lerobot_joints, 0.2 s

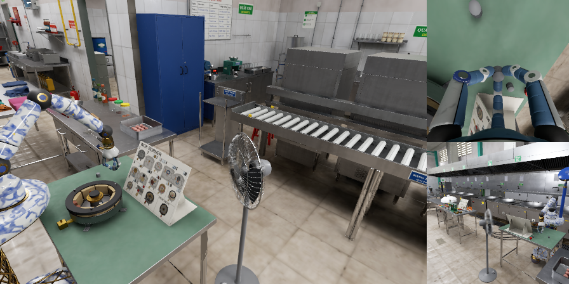R joints -10 45 -30 99 43 42 -17, 563 -81 87, 12 9 -99, 88 -47 7, 18, tips 0 -16 146, 14 8 146, -16 9 146. Torso joints 592. Base. Camera -287 -1165 880, 81 40 -44, 45 -89 3
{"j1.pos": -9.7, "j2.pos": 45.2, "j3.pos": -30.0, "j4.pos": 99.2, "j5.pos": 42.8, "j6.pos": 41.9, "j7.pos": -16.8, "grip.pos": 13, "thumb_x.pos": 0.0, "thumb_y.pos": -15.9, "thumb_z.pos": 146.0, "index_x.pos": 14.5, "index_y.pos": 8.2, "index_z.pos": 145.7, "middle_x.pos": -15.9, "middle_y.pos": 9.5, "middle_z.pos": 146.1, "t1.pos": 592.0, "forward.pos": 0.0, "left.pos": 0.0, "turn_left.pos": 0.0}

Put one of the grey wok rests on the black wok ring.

{"j1.pos": -8.4, "j2.pos": 37.2, "j3.pos": -29.2, "j4.pos": 109.6, "j5.pos": 39.2, "j6.pos": 40.4, "j7.pos": -26.5, "grip.pos": 2, "thumb_x.pos": 0.0, "thumb_y.pos": -6.0, "thumb_z.pos": 141.1, "index_x.pos": 2.6, "index_y.pos": 1.4, "index_z.pos": 139.0, "middle_x.pos": -3.1, "middle_y.pos": 2.1, "middle_z.pos": 139.7, "t1.pos": 592.0, "forward.pos": 0.0, "left.pos": 0.0, "turn_left.pos": 0.0}
